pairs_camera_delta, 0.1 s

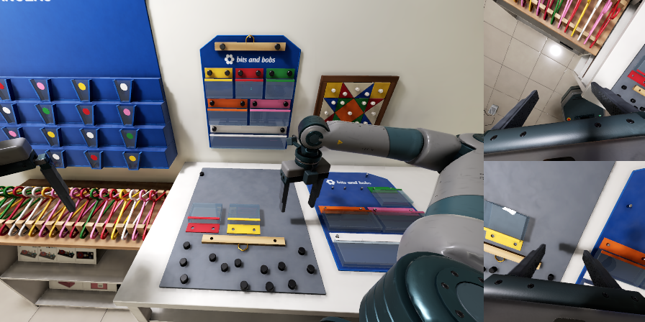R 180 144 634, 0 84 54, 98 -10 16, 90. L -447 123 407, 0 84 54, 82 -31 48, 128. Base. Head -35 33. Camera 1344, 0 -84 -55

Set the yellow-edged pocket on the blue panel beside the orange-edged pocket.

R: position x=-45 y=-2 z=+1 rotation rx=+0.4 ry=-21.4 rz=-13.9 | L: position x=+0 y=+0 z=+0 rotation rx=+0.1 ry=+0.0 rz=+0.0 | base forward=+0 left=+0 turn_left=+0.0 | head pan=+0.1 tilt=+0.1
